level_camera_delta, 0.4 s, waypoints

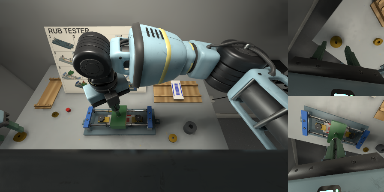R -101 365 205, 0 100 0, 87 0 49, 6. L -517 466 141, 0 100 0, 86 0 51, 55. Base. Head 0 56. Camera 515, 0 83 56, 100 0 0

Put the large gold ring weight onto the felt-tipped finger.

R500505500500500500494 L500503500 B500500500 E500500
